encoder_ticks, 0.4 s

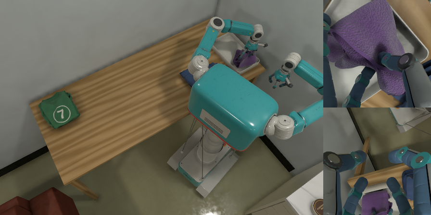R joints 90 43 -57 119 103 -102 -6, 341 -101 1054, 0 0 -100, -19 98 0, 42, tips 0 -28 124, 28 0 123, 0 28 123, -28 0 123. L joints 87 44 -86 76 -82 77 -57, 548 190 904, -1 -3 -100, -26 -97 3, 8, tips 0 10 124, 75 0 122, 0 -12 121, -75 0 123. Torso joints 428. Base. Camera -748 -201 2351, 34 33 -88, 69 -72 0
3068,2540,1402,3397,3219,889,1985,42,0,-28,124,28,0,123,0,28,123,-28,0,123,3036,2543,1075,2908,1114,2927,1401,8,0,10,124,75,0,122,0,-12,121,-75,0,123,428,0,0,2048

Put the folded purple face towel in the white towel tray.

3067,2541,1402,3397,3219,889,1985,42,0,-28,124,28,0,124,0,28,123,-28,0,123,2989,2550,1091,2882,1131,2891,1349,0,0,-7,113,75,0,122,0,6,111,-75,0,123,428,0,0,2048
